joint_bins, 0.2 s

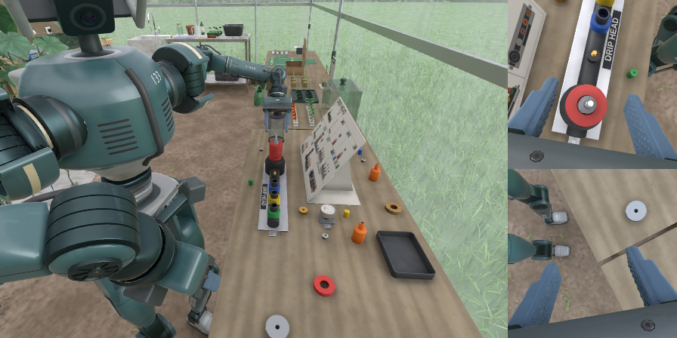R joints 122 59 -121 118 -57 63 -53, 381 -173 303, -6 43 -90, 99 16 1, 66. L joints 93 126 -105 101 -58 79 -96, 197 522 206, 26 -52 -81, -90 -43 -1, 66. Torso joints 499. Base. Camera 579 -326 648, -41 72 -56, 87 49 -1

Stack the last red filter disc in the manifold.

128 128 128 128 128 128 128 152 130 123 129 144 125 119 147 176 128 128 128 128
